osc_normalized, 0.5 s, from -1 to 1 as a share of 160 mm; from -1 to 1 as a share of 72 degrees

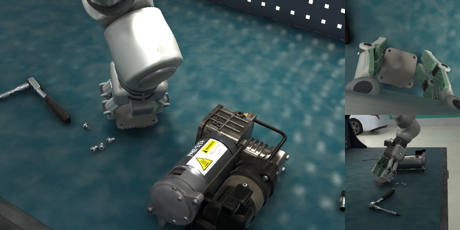R 563 614 48, 1 64 -77, 100 2 3, 69. Camera 475 -115 576, 17 78 -61, 98 -19 3

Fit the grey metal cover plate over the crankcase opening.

[0.111, -0.110, 0.114, -0.340, -0.128, 0.179, -0.08]
